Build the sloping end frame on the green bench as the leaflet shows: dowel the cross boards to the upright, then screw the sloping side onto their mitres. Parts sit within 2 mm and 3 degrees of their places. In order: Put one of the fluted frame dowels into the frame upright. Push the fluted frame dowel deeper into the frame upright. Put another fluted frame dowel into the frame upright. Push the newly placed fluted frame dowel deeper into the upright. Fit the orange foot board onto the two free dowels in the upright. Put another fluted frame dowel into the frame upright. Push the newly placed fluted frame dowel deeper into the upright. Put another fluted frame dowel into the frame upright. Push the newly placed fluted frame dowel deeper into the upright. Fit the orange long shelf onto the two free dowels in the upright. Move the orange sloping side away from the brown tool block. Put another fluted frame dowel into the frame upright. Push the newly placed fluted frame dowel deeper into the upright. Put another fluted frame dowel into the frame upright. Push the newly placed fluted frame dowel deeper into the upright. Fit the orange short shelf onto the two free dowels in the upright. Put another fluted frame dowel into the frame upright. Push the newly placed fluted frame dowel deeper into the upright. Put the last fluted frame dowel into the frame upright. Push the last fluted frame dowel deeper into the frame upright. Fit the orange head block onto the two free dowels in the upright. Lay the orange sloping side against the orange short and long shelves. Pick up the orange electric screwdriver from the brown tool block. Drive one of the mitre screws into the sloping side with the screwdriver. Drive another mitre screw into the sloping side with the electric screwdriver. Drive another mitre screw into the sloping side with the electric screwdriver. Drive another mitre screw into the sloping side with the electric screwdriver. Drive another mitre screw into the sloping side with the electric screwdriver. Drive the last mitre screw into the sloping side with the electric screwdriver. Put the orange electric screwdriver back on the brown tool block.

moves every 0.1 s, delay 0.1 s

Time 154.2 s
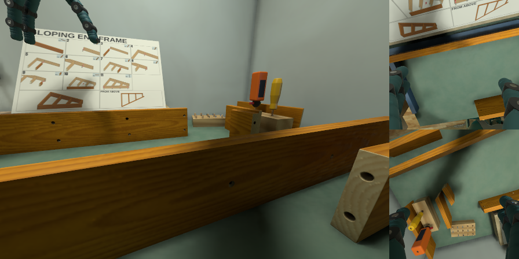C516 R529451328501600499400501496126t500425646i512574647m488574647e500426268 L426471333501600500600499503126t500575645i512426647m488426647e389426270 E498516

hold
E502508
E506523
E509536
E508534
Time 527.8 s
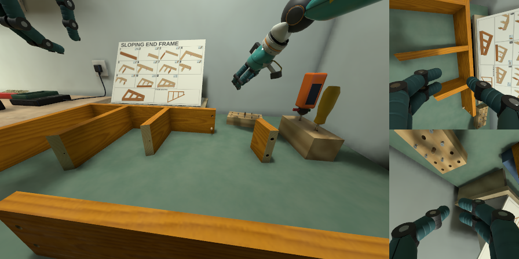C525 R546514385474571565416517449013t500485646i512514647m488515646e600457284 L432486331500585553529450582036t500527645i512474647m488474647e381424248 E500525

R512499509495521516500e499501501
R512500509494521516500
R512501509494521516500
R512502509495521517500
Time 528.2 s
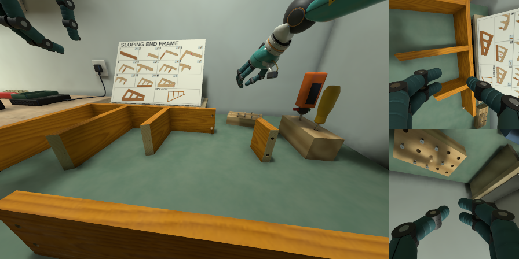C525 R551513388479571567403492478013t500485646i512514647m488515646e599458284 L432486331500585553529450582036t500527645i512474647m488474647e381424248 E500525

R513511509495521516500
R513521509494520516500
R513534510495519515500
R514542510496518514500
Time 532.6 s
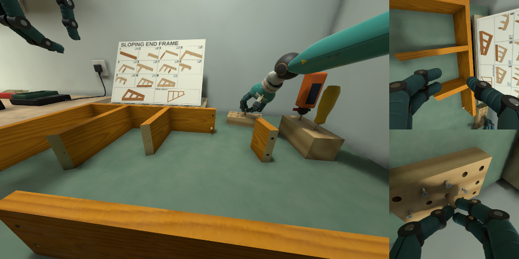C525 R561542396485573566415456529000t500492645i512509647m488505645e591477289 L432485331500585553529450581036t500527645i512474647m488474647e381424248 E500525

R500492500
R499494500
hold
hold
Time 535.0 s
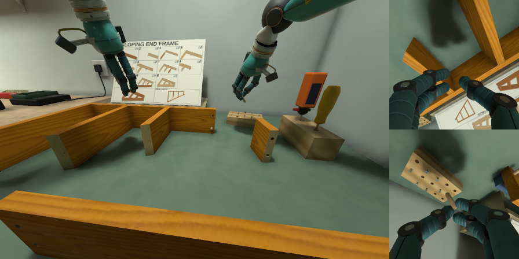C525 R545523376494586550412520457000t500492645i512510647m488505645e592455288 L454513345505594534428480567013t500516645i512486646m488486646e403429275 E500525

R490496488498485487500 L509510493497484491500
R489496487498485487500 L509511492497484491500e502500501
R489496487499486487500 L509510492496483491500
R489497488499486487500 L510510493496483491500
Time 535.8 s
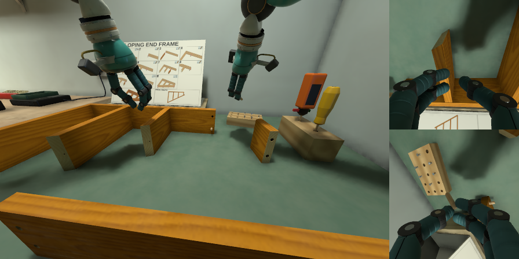C525 R537520366507588547451544425000t500492645i512510647m488505645e585449289 L462522339515595528403508525013t500516645i512485646m488486646e405432277 E500525

R490500491498487486500e486491502 L504517497499495497500
R490501491499487486500 L501518499
R490502492499487486500 L500517499
R489502493498487486500 L500511500
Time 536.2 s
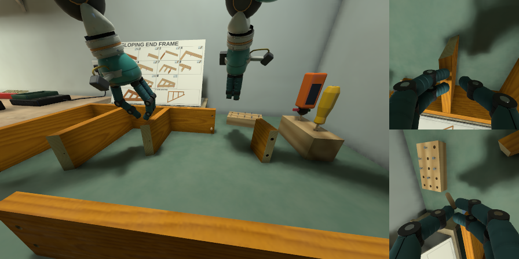C525 R533520362515587547477550416000t500492645i512510647m488505645e579446290 L464529337517594528402514515013t500516645i512485646m488486646e406434279 E500525

R490503493498487486500 L499510500e504502503
R490503494498486486500 Li500498502
R489503494498486486500 Li500497503
R489504493498487486500 Li500496504
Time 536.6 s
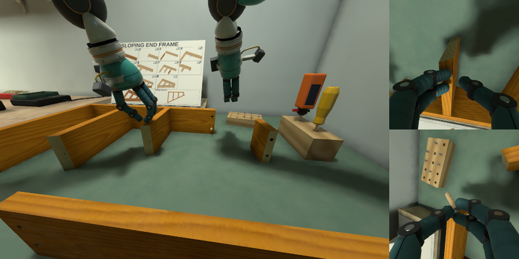C525 R528521359523584549505549413000t500492645i512510647m488505645e572445291 L465530337519594529402515515012t500516645i512488644m488486646e406435280 E500525

R489502494499487486500
R490502494499487486500 Li500495505
R491503494498487486500 Li500494505
R490503494498487486500
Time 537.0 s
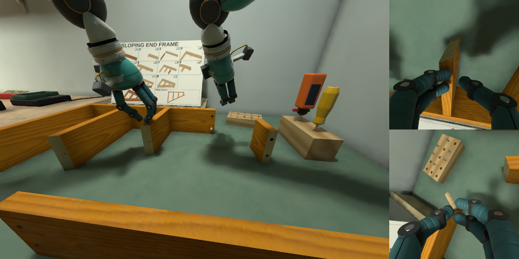C525 R524522355531579553532543416000t500492645i512510647m488505645e566444292 L465530337519594529402515515012t500516645i512488644m488486646e406435280 E500525

R489503494499487486500 Li500493505
R489505494499487486500 Li500492505
R489508494498487486500
R489513493498487486500 Li500491505
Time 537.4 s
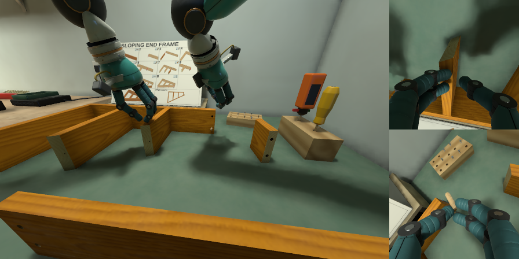C525 R520524352536574558556532424000t500492645i512510647m488505645e558444292 L465530337519594529402515515012t500516645i512488645m488486646e406435280 E500525

R488517493498487486500e479505500
R489521494498487487500e479508500 Li500490505
R490521498499489489500 Li500490506
R494521505500493493500 Li500489506
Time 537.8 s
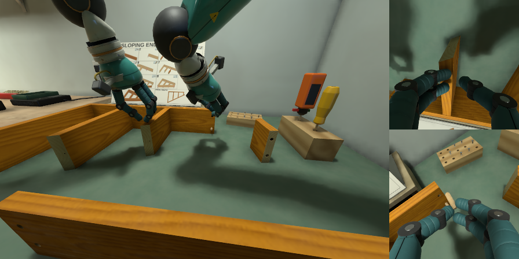C525 R515531349538568563575517436000t500492645i512510647m488505645e550447293 L465530337519594529402515515012t500516645i512488646m488486646e406435280 E500525

R498520512500496496500
R501515515 Li500488505
R502509513
R501505507 Li500487505
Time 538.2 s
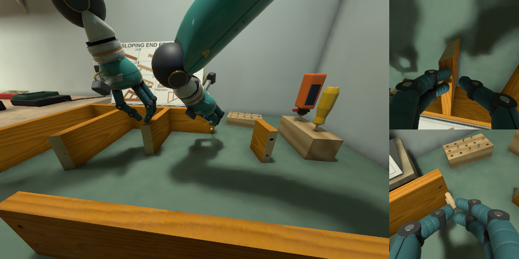C525 R514539353539565566581510442000t500492645i512510647m488505645e545454293 L465530337519594529402515515012t500516645i512488646m488486646e406435280 E500525

R500502503
Li500487505
Li500486505
hold
Li500486505
R500500502 Li500485505
Rt500503498i500497499
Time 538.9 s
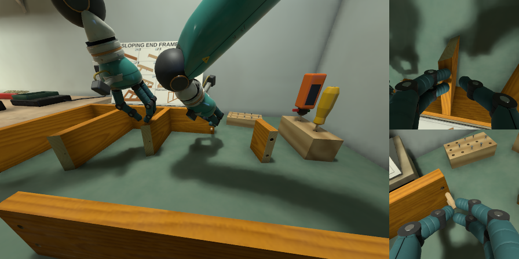C525 R514540354538565566581511442000t500492645i512510647m488505645e545455293 L464530337519594529402515515012t500516645i512487646m488486646e406435280 E500525

R499501502
Li500485505
hold
Li500484505
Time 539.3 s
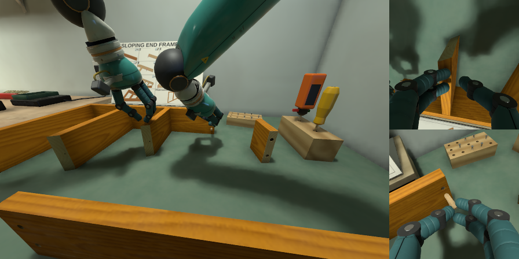C525 R514540355538565566581511442000t500492644i512510647m488505645e545455293 L464530337519594529402515515013t500516645i512487646m488486646e406435280 E500525

R501500503
R501500505500502499500
R501501506501503499500
R500501506501503499500
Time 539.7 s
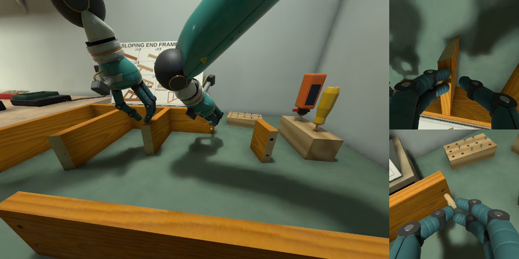C525 R514540356540565565580510440000t500492644i512510647m488505645e545455293 L464530337519594529402515515013t500516645i512486646m488486646e406435280 E500525

R500501505501502499500 Li500484505
hold
hold
Li500483505
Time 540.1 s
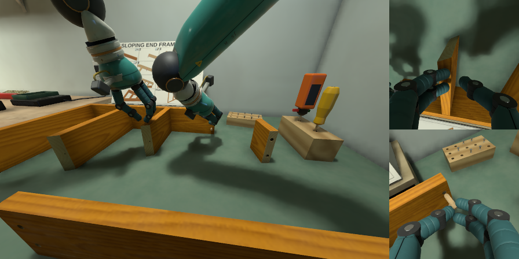C525 R514540357542563565578510439000t500492644i512510647m488505645e543457293 L464530337519594529402515515013t500516645i512486646m488486646e406435280 E500525

hold
R501501503
R501501505500500501500
R501502506
R501503505
R501504504
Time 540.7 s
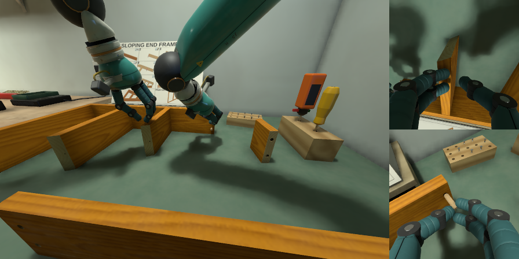C525 R515540358542563565578511439000t500492644i512510647m488505645e543457293 L464530337519594529402515515013t500516645i512486646m488486646e406435280 E500525

R500504503
R500504503 Li500483505
R500504503
R501503503
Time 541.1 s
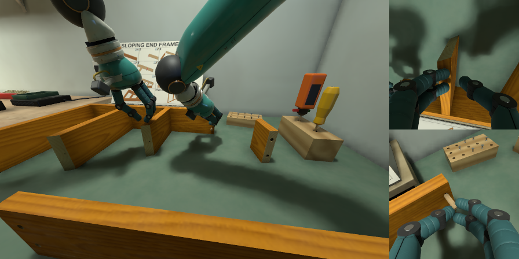C525 R515541359542564565578511439000t500492644i512510647m488505645e543459293 L464530337519594529402515515013t500516645i512486646m488486646e406435280 E500525

R501502504t500501500i500496499
R501501504
R500501503
R501500504
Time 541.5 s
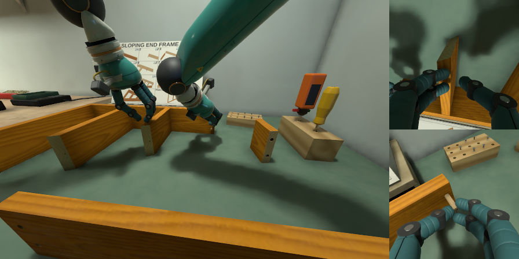C525 R515542360542564565578511439000t500492645i512510647m488505645e543460293 L464530337519594529402515515013t500516645i512485646m488486646e406435280 E500525

hold
R501500503t500503499i500495498m500499500
hold
Rt500504499i500494498
Rm500499500
Li500483506
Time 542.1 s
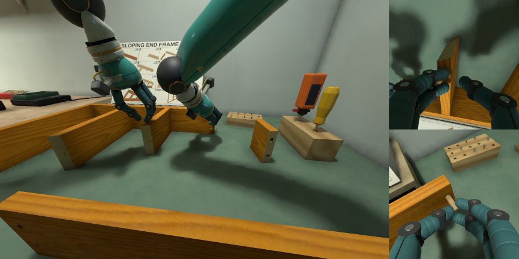C525 R515542360542564565578511439000t500493645i512510647m488504645e543460293 L464530337519594529402515515013t500516645i512485646m488486646e406435280 E500525

Rt500511495i500488495m500493497
R501501501t500522487i500479489m500484492
Rt500511494i500489495m500493496
R501501500t500499500i500501500m500503501
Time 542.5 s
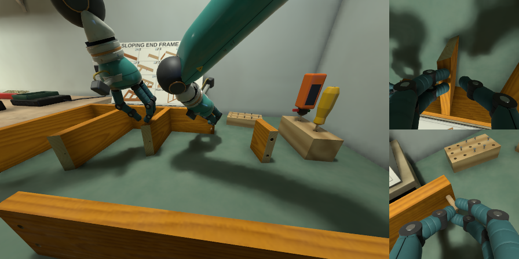C525 R515541360542563565578511439000t500494644i512509647m488500644e543460293 L464530337519594529402515515013t500516645i512485646m488486646e406435280 E500525

Rt500497501i500502501m500506502
Rt500496500i500504500m500506501
Rt500496500i500504500m500506501
Rt500494500i500505500m500508501
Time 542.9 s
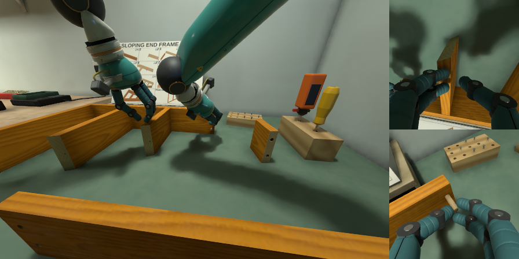C525 R515541360542563565578511439002t500490645i512512647m488506645e543459293 L464530337519594529402515515013t500516645i512485646m488486646e406435280 E500525

Rt500494501i500503500m500507501
R500501501500500500500t500496501i500501500
Rm500503500
Ri500499499m500502500
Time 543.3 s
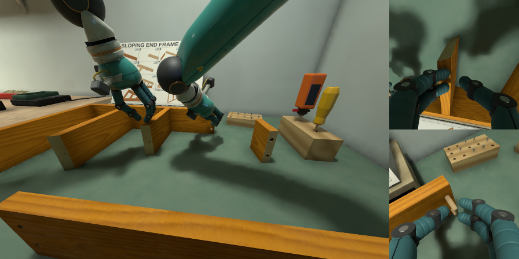C525 R515541360542563565578511439013t500484646i512515647m488513646e543459293 L464530337519594529402515515013t500516645i512486646m488486646e406435280 E500525

R499501498
R498501492
R498501489499498500500
R497501492498494500500
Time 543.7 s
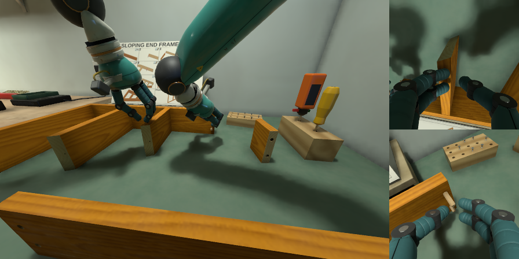C525 R514542358541563565579511439013t500484646i512514646m488514646e543459293 L464530337519594529402515515013t500516645i512486646m488486646e406435280 E500525

R496501497497490500500
R496502500495487499500
R496502501494485499500
R496502502494485500500
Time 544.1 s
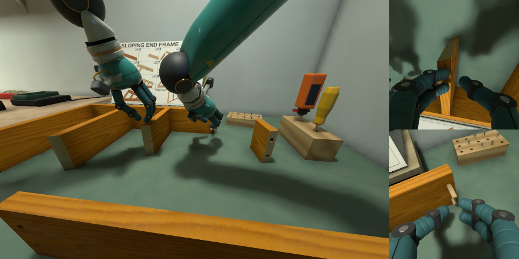C525 R513542356532567568587507452013t500484646i512514646m488514646e547456294 L464530337519594529402515515013t500516645i512486646m488486646e406435280 E500525

R496501503496488500500
R498501502
hold
hold
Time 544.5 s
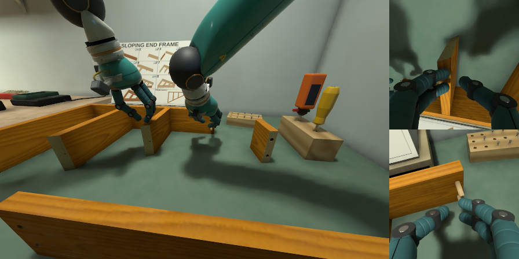C525 R511542356522570568593505464013t500484646i512514646m488514646e551453294 L464530337519594529402515515013t500516645i512486646m488486646e406435280 E500525

hold
hold
R500502501
Li500482506
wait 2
R501501503
R502501504
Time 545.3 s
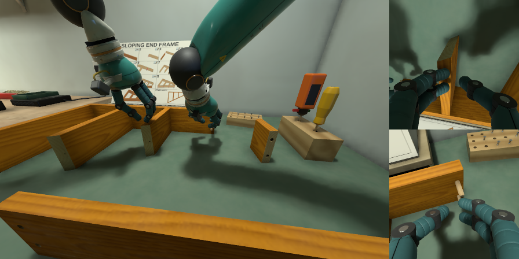C525 R511542356522570568593505464013t500484646i512514646m488514646e551453294 L464530337519594529402515515013t500516645i512486647m488486646e406435280 E500525

R502501505
R502500507e499498500
R502500509
R502499511500500500500 Li500482505
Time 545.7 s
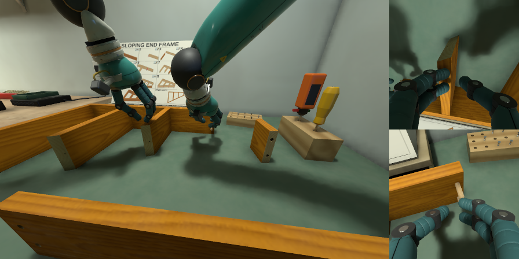C525 R512542358522570568593505464013t500484646i512514646m488514646e551453294 L464530337519594529402515515013t500516645i512486647m488486646e406435280 E500525

R502499514i500500501
R503499516 Li500482505
R504499517
R505499518i500498501
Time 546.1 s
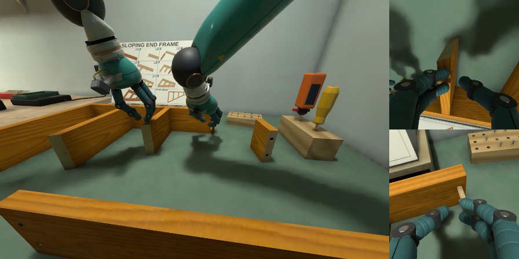C525 R511542360522571567593505463014t500484646i512516646m488514646e550454295 L464529338519594529402515515013t500516645i512485647m488486646e406435280 E500525

R505499518i500497501
R506499518
Ri500496501
Ri500495501
